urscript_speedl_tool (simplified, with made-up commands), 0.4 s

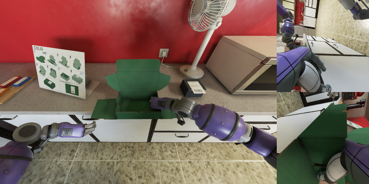R 112 478 366, 6 69 72, -100 2 7, 0, tips 13 33 125, 20 45 124, 4 48 123, -13 48 122. L -278 509 221, 19 72 66, -97 3 25, 35, tips 15 -21 124, 21 -72 126, 4 -72 125, -12 -72 122. Base. Head 0 46. Camera 1386, 0 72 69, 100 0 0

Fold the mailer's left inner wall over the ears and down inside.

right: speedl(in_tool([0.000, 0.000, 0.000, 0.00, 0.00, 0.00]), a=5)
right: rq_move(255)
right: set_thumb([0.000, 0.000, 0.000])
right: set_index([0.000, 0.000, 0.000])
right: set_middle([0.000, 0.000, 0.000])
right: set_ring([0.000, 0.000, 0.000])
left: speedl(in_tool([0.037, 0.021, 0.126, 0.05, -0.13, 0.05]), a=5)
left: rq_move(161)
left: set_thumb([0.000, 0.000, 0.000])
left: set_index([0.000, 0.000, 0.000])
left: set_middle([0.000, 0.000, 0.000])
left: set_ring([0.000, 0.000, 0.000])
set_base([0.000, 0.000, 0.000])
set_head([0.00, 0.00])
